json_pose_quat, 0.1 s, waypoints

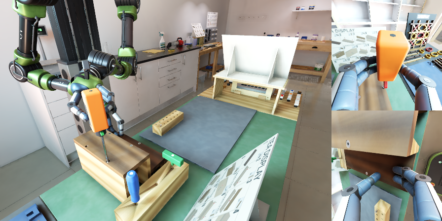R 384 -177 101, 53 -6 -85, -84 -15 -51, 26, tips 0 -22 145, 12 22 147, -12 21 146. L 536 -330 315, 85 -35 -40, -39 -92 -1, 35, tips 0 28 145, 12 -24 144, -12 -24 144. Base. Camera 932 -538 534, -55 70 -46, 79 61 -1
{"right": {"position": [0.384, -0.177, 0.101], "rotation": [0.157, -0.724, 0.632, -0.227], "gripper": 0.026, "thumb": [0.000, -0.022, 0.145], "index": [0.012, 0.022, 0.147], "middle": [-0.012, 0.021, 0.146]}, "left": {"position": [0.536, -0.330, 0.315], "rotation": [0.106, 0.819, -0.167, 0.538], "gripper": 0.035, "thumb": [0.000, 0.028, 0.145], "index": [0.012, -0.024, 0.144], "middle": [-0.012, -0.024, 0.144]}, "base": [0.000, 0.000, 0.000]}

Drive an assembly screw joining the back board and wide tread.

{"right": {"position": [0.383, -0.180, 0.093], "rotation": [0.151, -0.723, 0.635, -0.228], "gripper": 0.042, "thumb": [0.000, -0.022, 0.146], "index": [0.012, 0.021, 0.147], "middle": [-0.012, 0.055, 0.150]}, "left": {"position": [0.537, -0.329, 0.311], "rotation": [0.112, 0.820, -0.178, 0.533], "gripper": 0.021, "thumb": [0.000, -0.014, 0.123], "index": [0.012, 0.008, 0.131], "middle": [-0.012, 0.008, 0.131]}}
